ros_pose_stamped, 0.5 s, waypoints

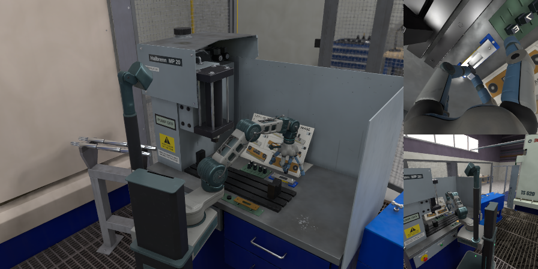R 641 -302 86, -1 1 -100, 97 -24 -2, 9, tips 0 -14 157, 98 0 155, 0 14 157, -98 0 155. Base. Camera -967 -645 1034, 80 43 -42, 46 -89 -4
pose: {position: {x: 0.6411, y: -0.3022, z: 0.0862}, orientation: {x: -0.786, y: -0.618, z: 0.002, w: 0.009}}
gripper: {position: 0.0094}
thumb: {thumb_x: 0.0000, thumb_y: -0.0139, thumb_z: 0.1565}
index: {index_x: 0.0977, index_y: 0.0000, index_z: 0.1554}
middle: {middle_x: 0.0000, middle_y: 0.0145, middle_z: 0.1569}
ring: {ring_x: -0.0981, ring_y: 0.0000, ring_z: 0.1553}
base: {forward: 0.0000, left: 0.0000, turn_left: 0.000}

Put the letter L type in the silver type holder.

pose: {position: {x: 0.6424, y: -0.3038, z: 0.0562}, orientation: {x: -0.785, y: -0.619, z: 0.000, w: 0.004}}
gripper: {position: 0.0000}
thumb: {thumb_x: 0.0000, thumb_y: -0.0034, thumb_z: 0.1509}
index: {index_x: 0.0987, index_y: 0.0000, index_z: 0.1552}
middle: {middle_x: 0.0000, middle_y: -0.0035, middle_z: 0.1469}
ring: {ring_x: -0.0981, ring_y: 0.0000, ring_z: 0.1552}
base: {forward: 0.0000, left: 0.0000, turn_left: 0.001}
